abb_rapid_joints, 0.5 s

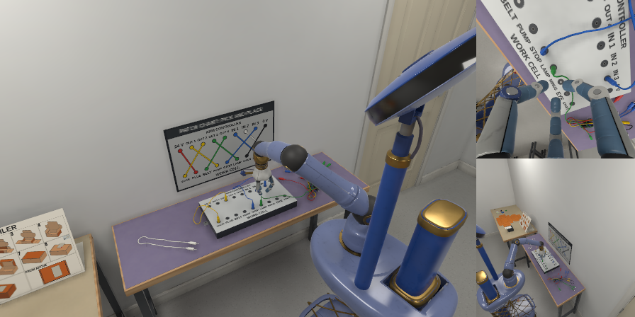R joints -45 51 -52 91 43 60 46, 562 88 143, 0 -3 -100, 42 -91 3, 27, tips 0 -22 146, 19 11 146, -18 11 146. Torso joints 591. Base. Camera -356 830 1157, 69 -45 -57, -58 -81 -6
MoveAbsJ [-44.7,50.5,-52.4,91.2,42.8,60.4,45.8], vmax, fine, tool0;
g_MoveTo 26.8;
Set_thumb [0.0,-21.6,146.5];
Set_index [18.6,10.5,146.4];
Set_middle [-18.4,10.8,146.1];
Set_torso [590.9];
Set_base [0.0,0.0,0.0];

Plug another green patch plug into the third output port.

MoveAbsJ [-42.0,46.0,-51.7,93.1,28.3,59.0,20.3], vmax, fine, tool0;
g_MoveTo 26.6;
Set_thumb [0.0,-22.1,146.7];
Set_index [18.6,11.2,146.2];
Set_middle [-18.8,10.8,146.0];
Set_base [-0.2,-0.1,0.0];
